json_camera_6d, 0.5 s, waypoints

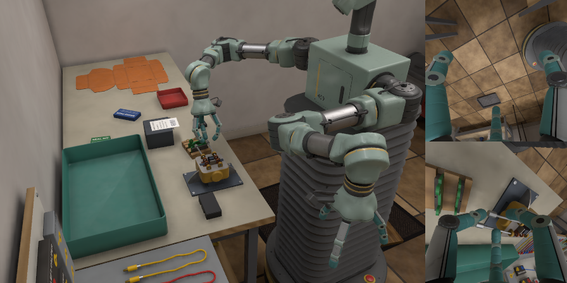R -21 -15 1457, 14 97 21, 28 17 -95, 37, tips 0 -27 147, 23 13 146, -23 13 146. L 307 221 885, 4 83 56, -43 -49 76, 142, tips 0 82 147, 71 -41 147, -71 -41 147. Base. Camera 903, -4 -83 -55
{"right": {"position": [-0.021, -0.015, 1.457], "rotation": [0.951, -0.195, 0.242, 0.275, 0.168, -0.947], "gripper": 0.037, "thumb": [0.000, -0.027, 0.147], "index": [0.023, 0.013, 0.146], "middle": [-0.023, 0.013, 0.146]}, "left": {"position": [0.307, 0.221, 0.885], "rotation": [-0.904, 0.265, -0.336, -0.427, -0.490, 0.760], "gripper": 0.142, "thumb": [0.000, 0.082, 0.147], "index": [0.071, -0.041, 0.147], "middle": [-0.071, -0.041, 0.147]}, "base": [0.000, 0.000, 0.000]}

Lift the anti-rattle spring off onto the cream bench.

{"right": {"position": [-0.007, 0.023, 1.352], "rotation": [0.949, -0.204, 0.239, 0.312, 0.516, -0.798], "gripper": 0.038, "thumb": [0.000, -0.027, 0.147], "index": [0.023, 0.013, 0.146], "middle": [-0.023, 0.014, 0.146]}, "left": {"position": [0.307, 0.221, 0.885], "rotation": [-0.904, 0.265, -0.336, -0.427, -0.491, 0.760], "gripper": 0.142, "thumb": [0.000, 0.082, 0.147], "index": [0.071, -0.041, 0.147], "middle": [-0.071, -0.041, 0.147]}, "base": [0.000, 0.000, 0.000]}
